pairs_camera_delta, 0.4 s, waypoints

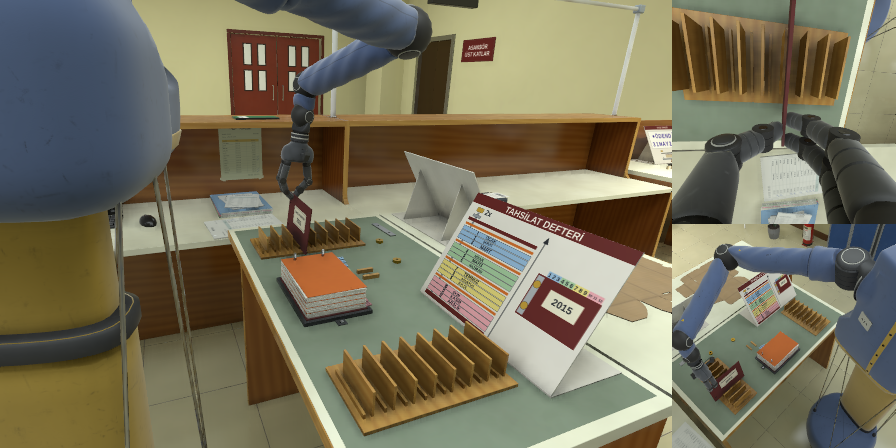R -150 -107 1441, -15 95 28, -91 -2 -42, 0, tips 0 -11 176, 15 9 178, -15 9 178. Base. Camera 1333, 3 -94 -33

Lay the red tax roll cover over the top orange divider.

position x=+2 y=-6 z=-1 rotation rx=-0.1 ry=+0.7 rz=-0.3 thumb thumb_x=+0 thumb_y=+23 thumb_z=-13 index index_x=+0 index_y=-18 index_z=-9 middle middle_x=+0 middle_y=-19 middle_z=-10
